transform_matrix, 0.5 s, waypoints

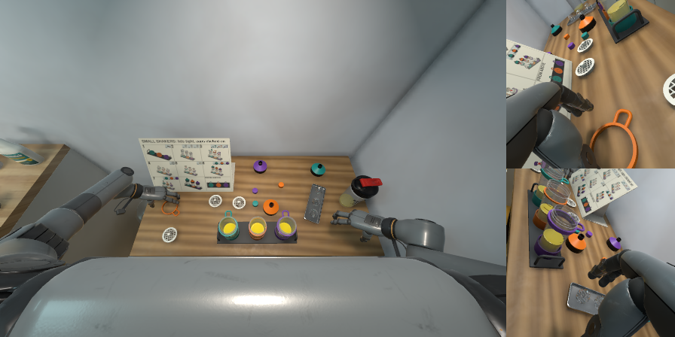R 262 -362 983, 1 0 -100, 64 77 1, 96, tips 17 -10 123, 29 103 124, 6 103 124, -13 40 66. L 414 431 858, 0 0 -100, -25 97 0, 96, tips 17 13 122, 29 -102 125, 6 -107 125, -13 -40 67. Base. Head 0 58. Camera 119 0 1649, 53 0 -85, 0 -100 0
right matrix: -0.770 0.638 0.009 0.262 0.638 0.770 -0.001 -0.362 -0.007 0.005 -1.000 0.983; gripper: 0.096; thumb: 0.017 -0.010 0.123; index: 0.029 0.103 0.124; middle: 0.006 0.103 0.124; ring: -0.013 0.040 0.066
left matrix: -0.968 -0.252 0.002 0.414 -0.252 0.968 -0.002 0.431 -0.001 -0.002 -1.000 0.858; gripper: 0.096; thumb: 0.017 0.013 0.122; index: 0.029 -0.102 0.125; middle: 0.006 -0.107 0.125; ring: -0.013 -0.040 0.067
base: 0.000 0.000 0.000
head: 0.001 1.014

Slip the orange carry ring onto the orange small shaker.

right matrix: -0.770 0.637 0.009 0.262 0.637 0.771 -0.001 -0.362 -0.007 0.005 -1.000 0.983; thumb: 0.016 -0.010 0.123; index: 0.029 0.104 0.124; middle: 0.006 0.104 0.124; ring: -0.013 0.040 0.067
left matrix: -0.967 -0.254 0.001 0.411 -0.254 0.967 -0.002 0.432 -0.001 -0.002 -1.000 0.842; thumb: 0.017 0.012 0.122; index: 0.029 -0.106 0.123
